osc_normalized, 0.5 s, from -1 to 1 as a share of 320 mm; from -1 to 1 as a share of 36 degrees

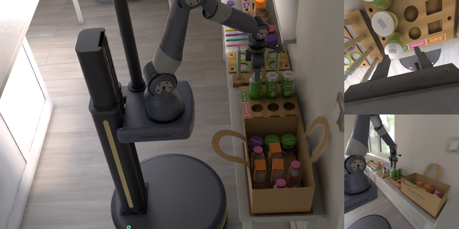R 438 118 175, 0 0 -100, 0 -100 0, 57. Base. Camera 257 -1338 1468, -9 69 -72, 99 2 -11

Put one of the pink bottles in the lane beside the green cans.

[-0.032, -0.382, 0.065, 0.000, 0.000, 0.000, -0.01, 0.000, 0.000, 0.000]
